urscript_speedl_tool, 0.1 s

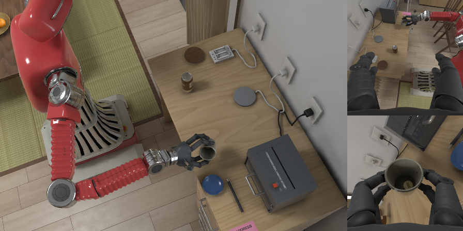R 58 1333 504, 86 38 34, -12 80 -59, 51, tips 18 -35 147, 18 32 146, -18 33 146, -18 -36 146. L -200 1007 1036, 30 67 -68, -90 -5 -44, 126, tips 18 74 147, 18 -74 147, -18 -74 147, -18 74 147. Camera 2160, -5 90 44, 100 6 0

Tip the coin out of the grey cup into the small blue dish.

speedl(in_tool([0.113, 0.041, 0.022, -0.13, 0.38, 1.15]), a=5) # right
rq_move(181) # right
set_thumb([0.000, 0.000, 0.000]) # right
set_index([0.000, 0.000, 0.000]) # right
set_middle([0.000, 0.000, 0.000]) # right
set_ring([0.000, 0.000, 0.000]) # right
speedl(in_tool([0.000, 0.000, 0.000, 0.00, 0.00, 0.00]), a=5) # left
rq_move(0) # left
set_thumb([0.000, 0.000, 0.000]) # left
set_index([0.000, 0.000, 0.000]) # left
set_middle([0.000, 0.000, 0.000]) # left
set_ring([0.000, 0.000, 0.000]) # left
